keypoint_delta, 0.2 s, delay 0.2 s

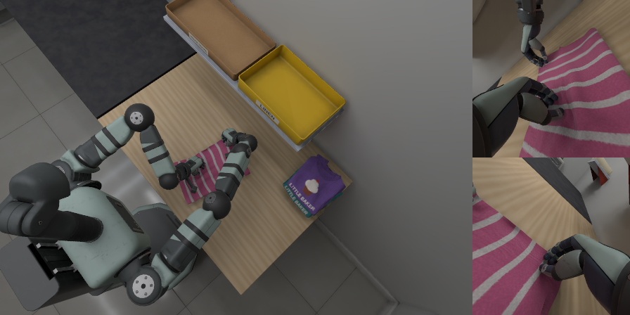R 17 1130 456, -15 99 -5, -49 -3 87, 9, tips 13 29 104, 17 50 105, 4 51 105, -10 46 102. L -95 1130 325, 15 99 -3, -51 5 -86, 17, tips 13 -25 104, 18 -55 105, 4 -55 105, -10 -55 102. Base. Camera 1963, 5 95 32, 100 -6 0

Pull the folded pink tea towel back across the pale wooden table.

R482501495506500495496500500t500500500i500500499m500502500r500500500 L497504479498499492498500509t499507501i500501500m499499501r500500500 B500500500
